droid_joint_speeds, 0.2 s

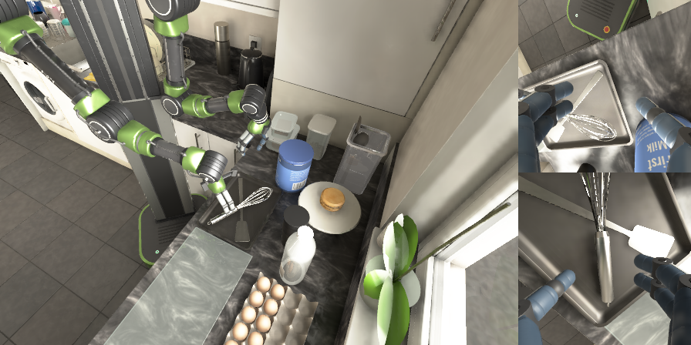R joints -51 34 53 21 -103 35, 423 262 70, 20 20 -96, 94 24 25, 65, tips 0 -42 145, 12 40 147, -12 40 146. L joints 46 -16 131 -23 -104 -127, 249 413 152, 4 -28 -96, -31 91 -28, 70, tips 0 44 146, 12 -42 147, -12 -43 147. Torso joints 816. Camera 985 186 873, -63 23 -75, 30 95 4

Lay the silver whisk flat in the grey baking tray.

[0.08, -0.63, 1.45, 0.09, -0.42, 0.27, 0.45, 0.000, 0.000, 0.000, 0.000, 0.000, 0.000, 0.000, 0.000, 0.000, 0.00, 0.00, 0.00, 0.00, 0.00, 0.00, 0.45, 0.000, 0.000, 0.000, 0.000, 0.000, 0.000, 0.000, 0.000, 0.000, 0.000]
